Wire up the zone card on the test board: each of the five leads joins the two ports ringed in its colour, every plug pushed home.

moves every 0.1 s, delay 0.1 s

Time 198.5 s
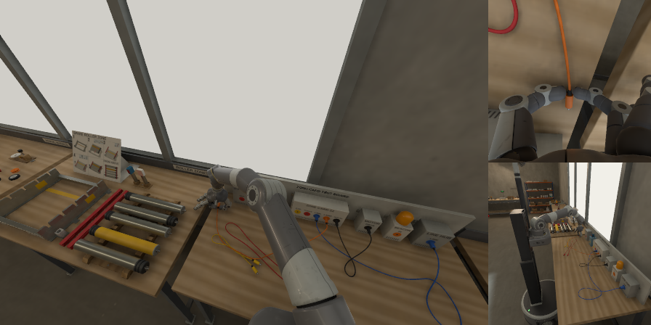C539 R461723415492600501401492512010t500482658i530625656m500515660r470625657e516609342

Rm500495500
Rt500503500m500495500
Rt500499500m500499499
Rt500502499i500497503m500495497r500497502
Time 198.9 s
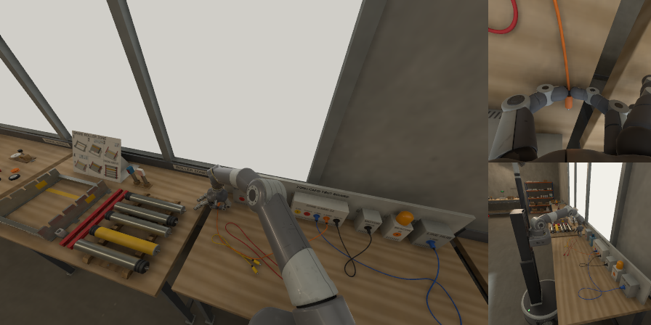C539 R461723415492600501401492512003t500485658i530625656m500511661r470625657e516609342

Rt500505497i500494505m500490494r500493506
Rt500507496i500493506m500487492r500493506
Rt500508496i500492506m500487492r500492506
R500497500i500492506r500492506
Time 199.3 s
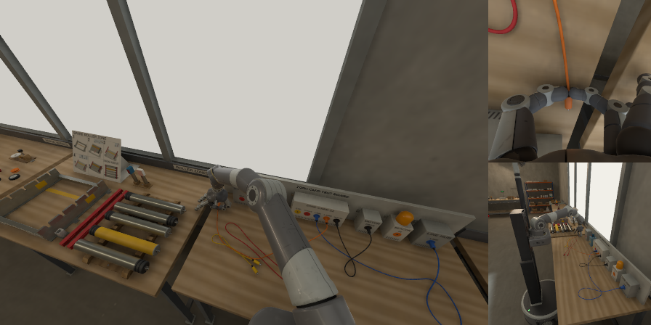C539 R461723415492600501401492512000t500485657i530619661m500509659r470619662e516609342

R500492500i500492506r500492506
R500486500t500507497i500492505m500489494r500492505
R500482500t500504498i500492505m500493497r500492505
R500480500t500502500i500492505m500496499r500495503
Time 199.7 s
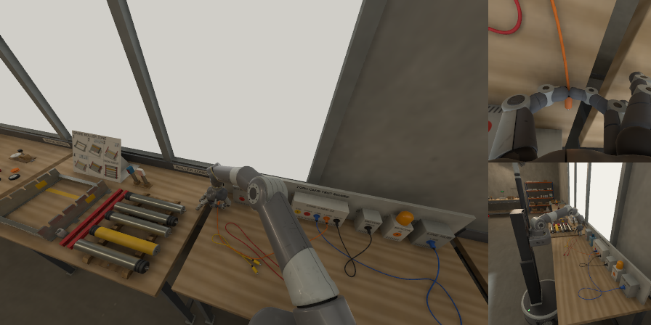C539 R461719415492600501401492512000t500486657i530609668m500509659r470608669e517606342

R501481499t500502499i500499501r500501500
R501488500t500503499i500504498r500504497
Ri500507496r500505496
Ri500506496r500505497
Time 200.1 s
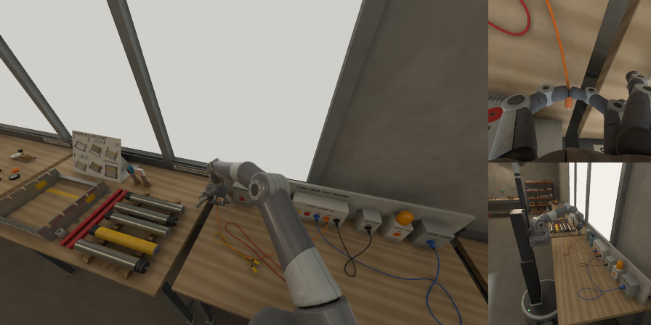C539 R461713415492600501401492512001t500485658i530608670m500509660r470608669e518601341

Rr500504497
R500498498i500502498
R502491492e508488499
R507485486
